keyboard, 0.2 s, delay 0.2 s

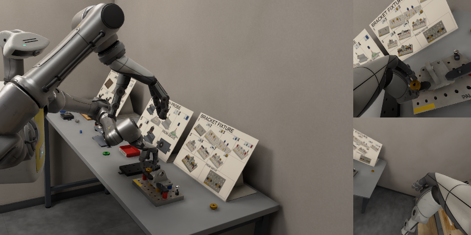R -79 274 872, 0 100 0, 97 0 23, 104, tips 9 -10 133, 25 112 135, 7 113 135, -11 113 131. L -72 727 1494, 0 100 0, -73 0 -68, 22, tips 15 -30 134, 26 -69 136, 7 -67 135, -11 -47 60. Base. Camera 815, 2 31 95, 100 -7 0

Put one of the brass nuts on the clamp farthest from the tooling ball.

L> f1 x15
